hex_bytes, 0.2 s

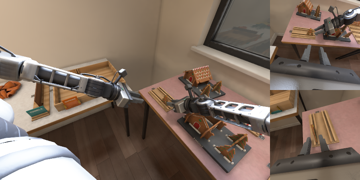R 210 493 431, -38 64 66, 87 0 50, 28. L 18 381 360, 76 57 30, 36 0 -93, 28. Base. Camera 563, 0 67 74, 100 0 0

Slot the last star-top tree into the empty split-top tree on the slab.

8037F88B5800800800BF1800800800800800800BE8800800800
